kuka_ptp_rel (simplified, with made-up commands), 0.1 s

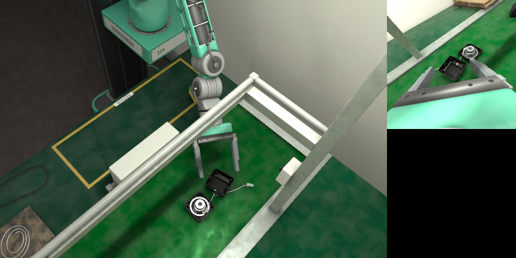R joints 13 19 40 87 16 -19 -163, 664 -236 822, 69 -43 -58, -54 -84 -1, 104. Torso joints 474. Camera 884 -638 1767, -34 40 -85, 70 71 6

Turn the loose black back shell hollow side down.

PTP_REL {A1 -0.04, A2 0.02, A3 0.04, A4 0.02, A5 0.05, A6 -0.06, A7 0.05}
